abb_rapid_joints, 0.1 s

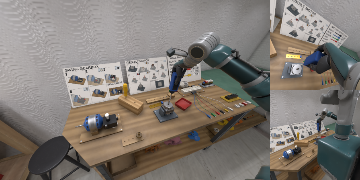R joints 102 67 -74 104 73 -90 47, 546 -313 1103, 1 2 -100, 97 -23 0, 36, tips 14 22 124, 21 72 125, 4 73 126, -13 65 121, -27 67 109. Torso joints 624. Base. Head -9 36. Camera 138 -18 1362, 80 -12 -59, -16 -99 0
MoveAbsJ [101.9,67.4,-73.9,103.8,73.2,-89.9,47.0], vmax, fine, tool0;
g_MoveTo 35.7;
Set_thumb [14.3,21.5,124.2];
Set_index [21.0,71.6,125.5];
Set_middle [4.4,72.8,125.5];
Set_ring [-13.3,65.2,121.2];
Set_little [-27.2,67.5,109.0];
Set_torso [624.3];
Set_base [0.0,0.0,0.0];
Set_head [-9.0,36.0];

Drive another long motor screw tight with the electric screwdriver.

MoveAbsJ [101.3,67.5,-74.3,103.7,73.3,-89.6,47.0], vmax, fine, tool0;
g_MoveTo 20.5;
Set_thumb [17.1,59.7,109.3];
Set_index [19.8,47.8,117.7];
Set_middle [4.3,57.9,120.5];
Set_ring [-11.2,61.3,120.4];
Set_little [-27.1,67.3,109.0];
